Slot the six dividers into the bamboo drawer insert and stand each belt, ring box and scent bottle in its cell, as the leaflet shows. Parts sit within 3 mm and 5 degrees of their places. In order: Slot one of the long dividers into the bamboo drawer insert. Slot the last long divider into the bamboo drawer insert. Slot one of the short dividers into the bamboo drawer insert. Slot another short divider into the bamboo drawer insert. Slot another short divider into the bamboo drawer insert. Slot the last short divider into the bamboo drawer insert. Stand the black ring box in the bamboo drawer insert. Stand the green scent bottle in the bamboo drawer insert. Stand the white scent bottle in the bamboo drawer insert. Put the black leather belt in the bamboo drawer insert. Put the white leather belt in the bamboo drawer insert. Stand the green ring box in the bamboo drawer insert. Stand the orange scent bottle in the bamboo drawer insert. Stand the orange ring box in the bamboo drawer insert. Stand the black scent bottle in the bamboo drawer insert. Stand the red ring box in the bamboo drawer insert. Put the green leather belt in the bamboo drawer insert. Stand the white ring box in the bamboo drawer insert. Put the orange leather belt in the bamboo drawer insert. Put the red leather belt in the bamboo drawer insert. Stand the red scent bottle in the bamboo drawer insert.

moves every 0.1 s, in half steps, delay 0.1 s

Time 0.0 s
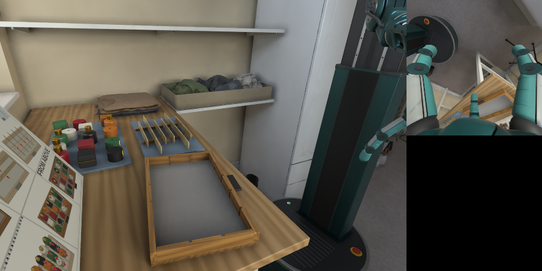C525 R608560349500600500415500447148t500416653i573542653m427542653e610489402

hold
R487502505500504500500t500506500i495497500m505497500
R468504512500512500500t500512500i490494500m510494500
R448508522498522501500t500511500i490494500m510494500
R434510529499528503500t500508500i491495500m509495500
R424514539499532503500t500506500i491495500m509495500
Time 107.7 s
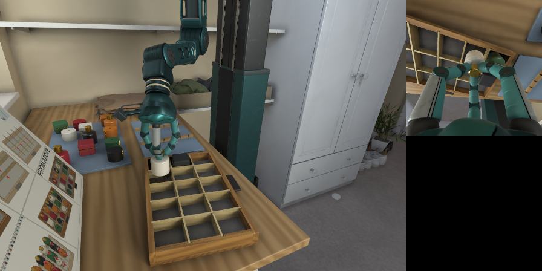C525 R474577388499600500497500600016t500484652i515509652m486508652e494511468

R500502500
R500514500
R499528498
R499538498
R499538498
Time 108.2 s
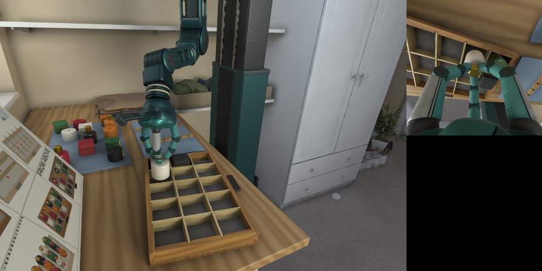C525 R474581388499600500497500600016t500484652i515509652m486508652e494511467

R500532500
R500522500
R501512502
R500502500
hold
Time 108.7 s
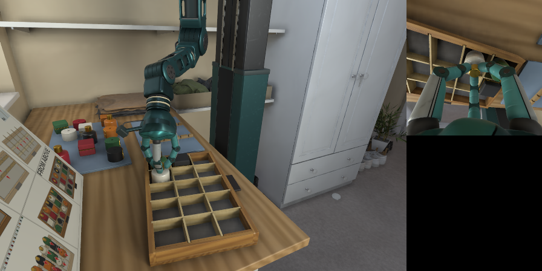C525 R474587387499600500497500600016t500484652i515509652m486508652e493511465

hold
R500502500t500504498i495497498m505497498
Rt500499500i499500500m501500500
Ri501500500m499500500
Rt500499500i501501500m499501500
Rt500498500i502501500m498501500
Rt500497500i502501500m497501500
Ri502501500
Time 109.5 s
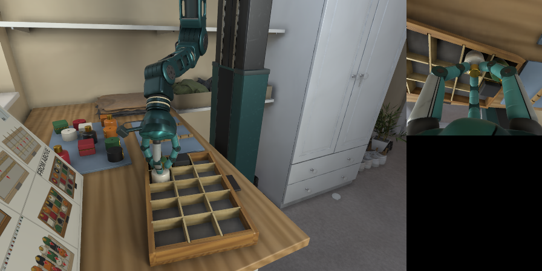C525 R474587388499600500497500600023t500480653i518510652m484509652e493511465

Rt500498500i501500500m498501500
hold
hold
R500490500
R500472500
R498454501t500495500i504503500m495503500
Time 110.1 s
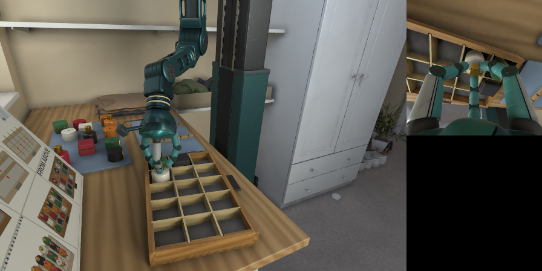C525 R474585388499600500497500600026t500478653i519511652m482511652e493511466

R493438504502498499500t500489500i509505500m490506500
R472446516502490499500t500485500i513508500m486508500
R442472537500476500500t500487500i512507500m488507500
R423492551500468500500t500493500m493504500
R414500556500466500500
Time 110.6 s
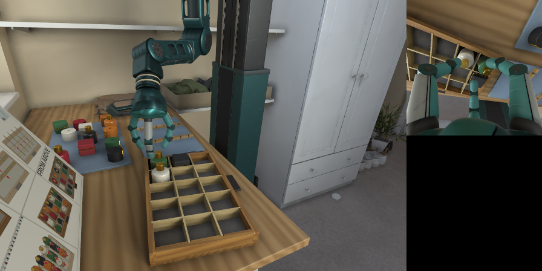C525 R466575393500600500486500599058t500462653i532518653m468519653e496511467

R412504557501466502500
R413506558501466502500
R417508561503468501500
R419510562503468501500
R427514560503468501500
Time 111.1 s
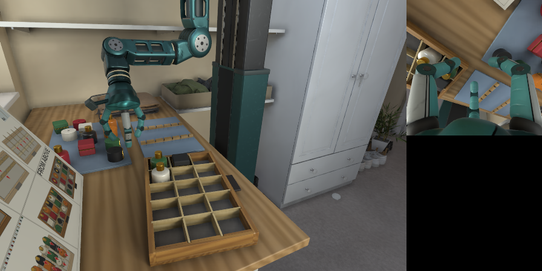C525 R444576409500600499457501590062t500461653i534520653m466520653e495512458

R438518554503472501500
R451518545503478501500
R464514534503482501500
R478508523503488501500
hold
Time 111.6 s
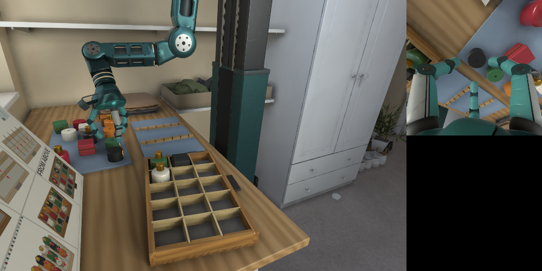C525 R430580421500600499438501579062t500461653i534520653m466520653e482512453

hold
R500500500
hold
R500510500
R499528498
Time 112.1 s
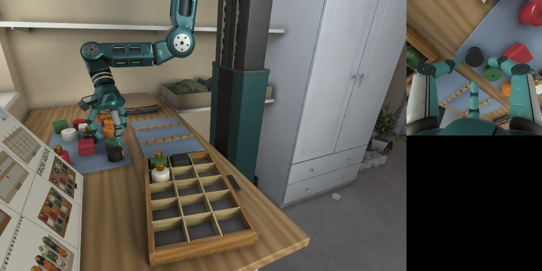C525 R430580421500600500438500578062t500461653i534520653m466520653e482512453

R499542498500498500500
R500550500
R500548500
R500538500
R500522500
